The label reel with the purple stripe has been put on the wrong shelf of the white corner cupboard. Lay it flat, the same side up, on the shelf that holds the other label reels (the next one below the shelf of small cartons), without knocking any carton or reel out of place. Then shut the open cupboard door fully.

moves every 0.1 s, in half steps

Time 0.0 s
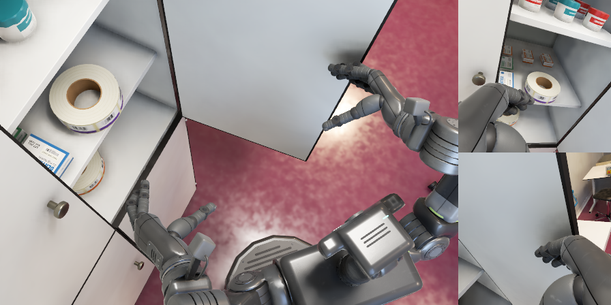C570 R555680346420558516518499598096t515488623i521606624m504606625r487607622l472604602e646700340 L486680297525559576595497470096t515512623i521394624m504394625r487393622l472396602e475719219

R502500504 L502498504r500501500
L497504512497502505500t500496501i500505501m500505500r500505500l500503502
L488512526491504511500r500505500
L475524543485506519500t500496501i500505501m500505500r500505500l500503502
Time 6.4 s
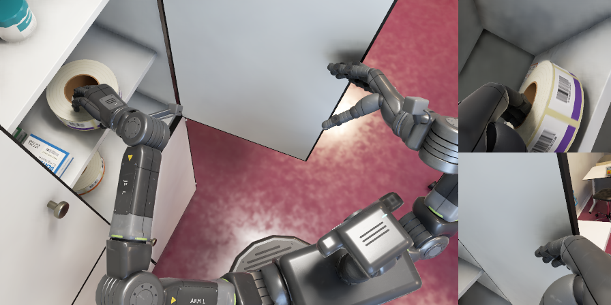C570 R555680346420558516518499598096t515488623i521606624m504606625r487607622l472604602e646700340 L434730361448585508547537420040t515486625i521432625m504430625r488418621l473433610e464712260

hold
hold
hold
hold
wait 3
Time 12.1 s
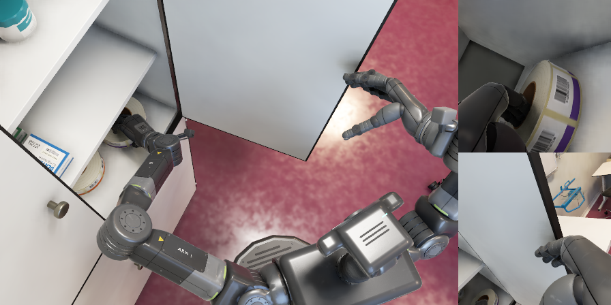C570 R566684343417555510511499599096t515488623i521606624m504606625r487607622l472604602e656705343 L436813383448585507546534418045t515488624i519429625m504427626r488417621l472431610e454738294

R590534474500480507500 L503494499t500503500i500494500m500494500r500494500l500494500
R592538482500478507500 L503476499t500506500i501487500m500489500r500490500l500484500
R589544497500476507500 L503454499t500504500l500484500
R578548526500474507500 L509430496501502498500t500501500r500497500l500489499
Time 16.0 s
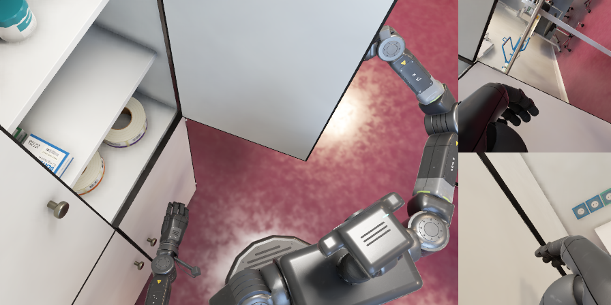C570 R552732390432528433428486568096t515488623i521606624m504606625r487607622l472604602e659769375 L469867329479583551456538419060t515491624i521416625m504416626r488415622l472413609e462799217

R474502429502502501500e516488494
R469500407503504502500e523482491
R460500392505504503500e517470492
R452500392505504503500
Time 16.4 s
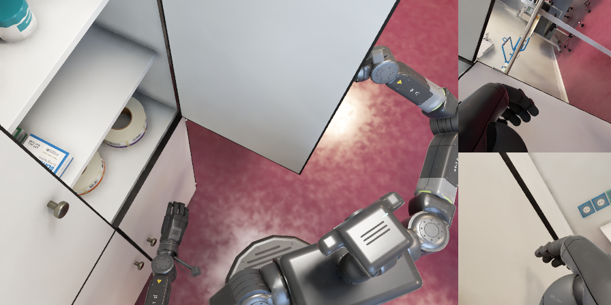C570 R546733374430529434429484569096t515488623i521606624m504606625r487607622l472604602e661766374 L469867329479584551456538419060t515491624i521416625m504416626r488415622l472413609e461799218

R444502398505504503500
R437502406505504503500
R435502416504504505500
R434502425504504505500
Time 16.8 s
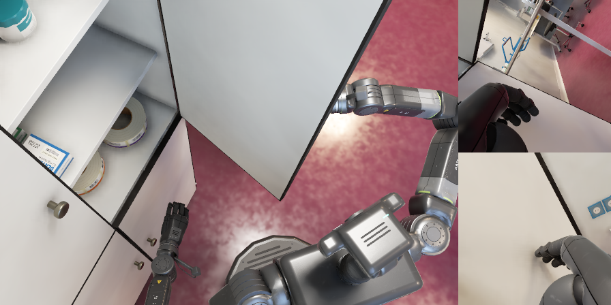C570 R534734355428530437431480570096t515488623i521606624m504606625r487607622l472604602e657755375 L469867329479583551457538419060t515491624i521416625m504416626r488415622l472413609e462799217

R433502434505506503500
R430502439505506503500
R424502445505504503500
R421502453504504505500
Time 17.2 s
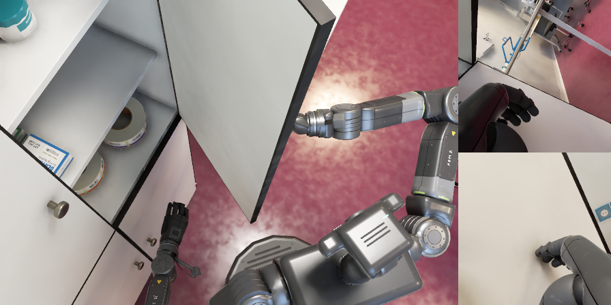C570 R520734343426530440434476571096t515488623i521607624m504606625r487607622l472604602e644748377 L469867329479583551456538419060t515491624i521416625m504416626r488415622l472413609e462799218

R417500459505506503500
R416500464505506503500
R415500470505506503500e394506499
R413502476504504505500e397506491
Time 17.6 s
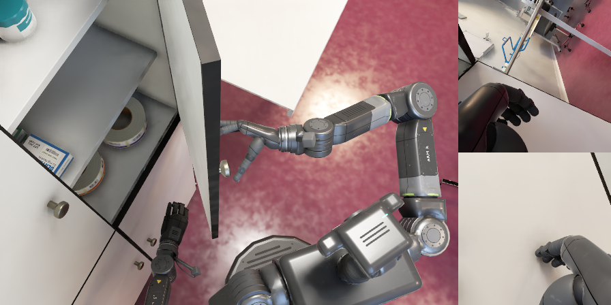C570 R503735335423531444436472572096t515488623i521606624m504606625r487607622l472604602e623750379 L469867329479584551457538419060t515491624i521416625m504416626r488415622l472413609e461799218

R412502482505504503500
R412502489505504503500
R416502494505506503500
R422502500505506503500
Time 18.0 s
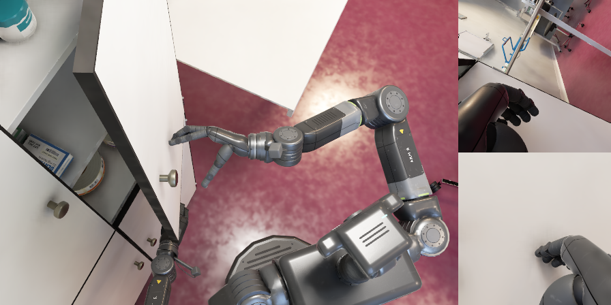C570 R485735332421531447439469573096t515488623i521606624m504606625r487607622l472604602e606751375 L469867329479583551457538419060t515491624i521416625m504416626r488415622l472413609e461799218

R429502505505504503500
R435500509505504503500e447488476
R441500510e455476474
R449498510503504502500e462470474
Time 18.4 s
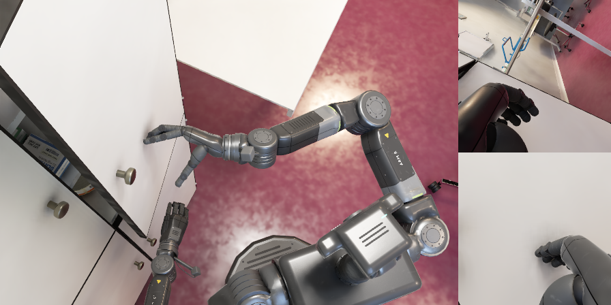C570 R472736334419532450441465573096t515488623i521606624m504606625r487607622l472604602e595749371 L469867329479583551456538419060t515491624i521416625m504416626r488415622l472413609e461798218

R456500513e467480477
R461500513503504502500e468490480
R468500513
R475500510
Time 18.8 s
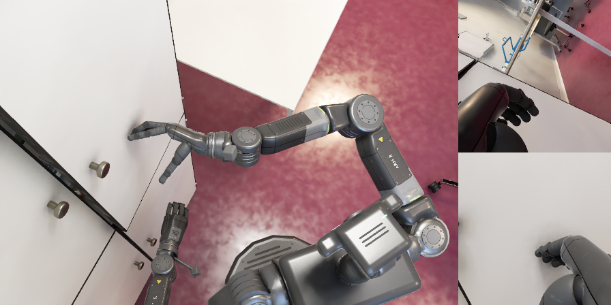C570 R463736335418532452443464573096t515488623i521606624m504606625r488607622l472604602e589746367 L469867329479583551456539419060t515491624i521416625m504416626r488415622l472413609e461798218

R482500510502502501500
R486498508
hold
R502498504
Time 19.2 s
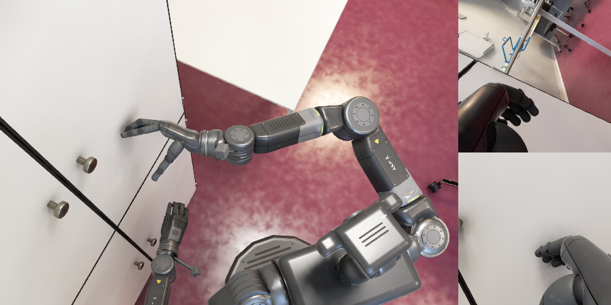C570 R460736337418532453443463574096t515488623i521606624m504606625r488607622l472604602e587746366 L469867329479583551457538419060t515491624i521416625m504416626r488415622l472413609e461799218

R525502502
R547504504
R578506504
R597508504
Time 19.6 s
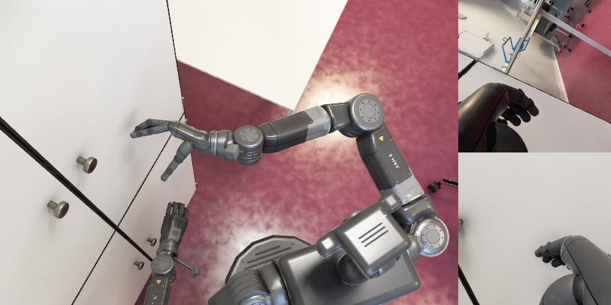C570 R467737337418532453444463574096t515488623i521606624m504606625r488607622l472604602e593748370 L469867329479583551456539419060t515491624i521416625m504416626r488415622l472413609e461799218

R606512505
R601512505e578512530
R581508504e567504521
R556506502e546502513
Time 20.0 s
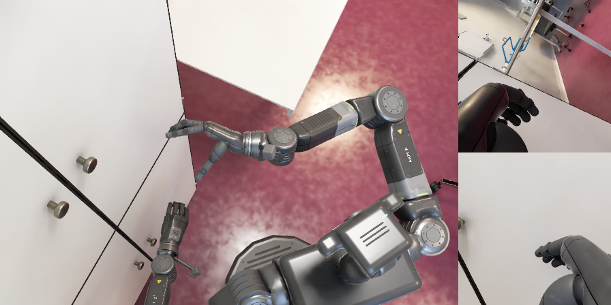C570 R486740338417531453444463574096t515488623i521606624m504606625r488607622l472604602e609751376 L469867329479583551456538419060t515491624i521416625m504416626r488415622l472413609e461799218

R528502501e523500505
R512500500e506502502
Re500500500
hold
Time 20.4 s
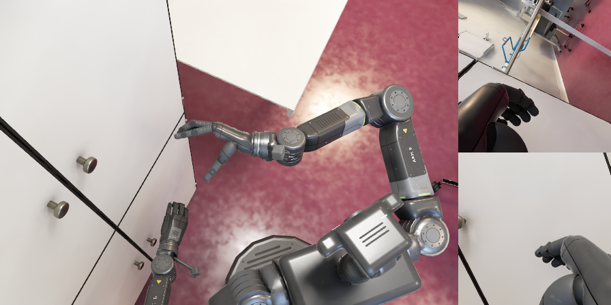C570 R489740338418532453443463574096t515488623i521606624m504606625r488607622l472604602e612751377 L469867329479583551457539419060t515491624i521416625m504416626r488415622l472413609e461799218

hold
R503500502
hold
hold
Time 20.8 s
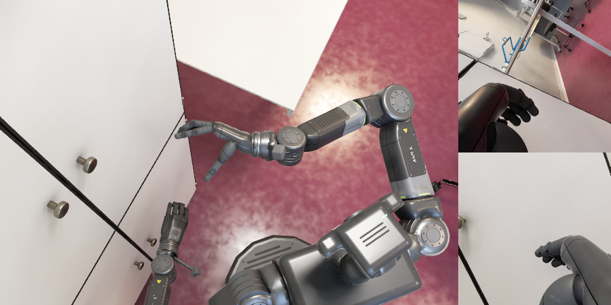C570 R490740338418532453443463574096t515488623i521606624m504606625r488607622l472604602e612751377 L469867329479583551456538419060t515491624i521416625m504416626r488415622l472413609e461799218

hold
hold
hold
hold
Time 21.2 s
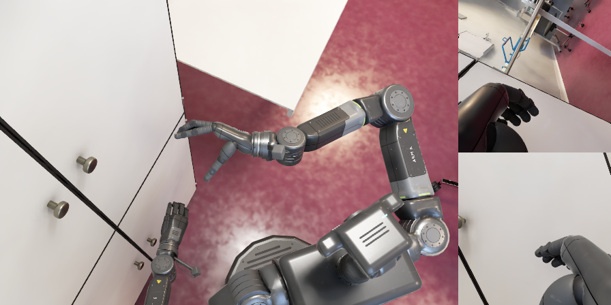C570 R489740338418532453443463574096t515488623i521606624m504606625r488607622l472604602e612751377 L469867329479583551456538419060t515491624i521416625m504416626r488415622l472413609e461799218

done
